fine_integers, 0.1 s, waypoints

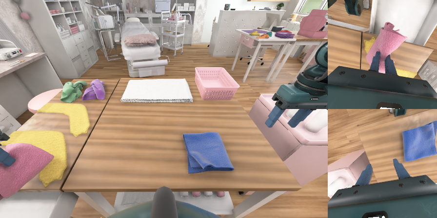R 392 -359 990, 0 0 -100, 1 100 0, 60. L 296 442 937, 1 -1 -100, 0 100 -1, 15. Base. Head 0 40. Camera 114 0 1279, 77 0 -64, 0 -100 0
39229,-35889,99008,-106,-31380,55,6000,29605,44191,93707,3,31365,-168,1536,0,0,0,15,6995

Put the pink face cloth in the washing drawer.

39251,-35866,98991,-65,-31422,17,6000,24345,47501,93258,49,31527,-116,819,-1,12,-1,-57,6983
